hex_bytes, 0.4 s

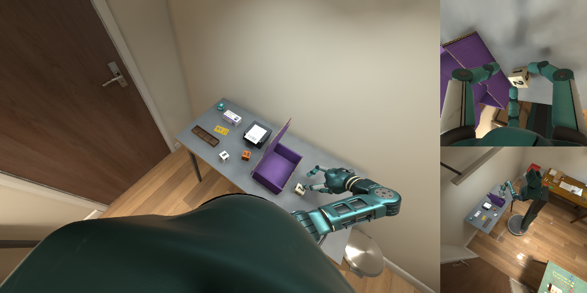R 413 650 226, -35 91 23, -11 21 -97, 57, tips 0 -37 152, 32 19 152, -31 18 154. Base. Head 21 57. Camera 1514, 0 84 55, 100 0 0

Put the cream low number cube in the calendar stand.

79D9817BB84685A86C9C6800800800800800800800800800800800800800800
